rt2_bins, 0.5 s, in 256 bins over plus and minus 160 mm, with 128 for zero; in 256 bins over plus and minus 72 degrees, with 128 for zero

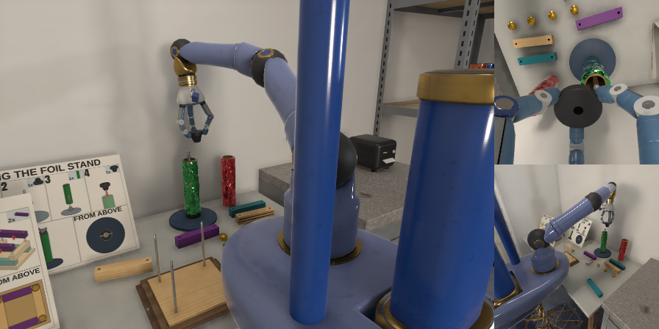R 633 -25 322, -8 -7 -99, 70 70 -11, 46, tips 0 -29 146, 28 16 146, -28 16 146. Base. Camera -317 429 538, 78 -54 -30, -57 -82 -1

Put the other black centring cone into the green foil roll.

0 149 142 132 134 122 127 200 128 128 128 128 128 128 128 128 128 128 128 128
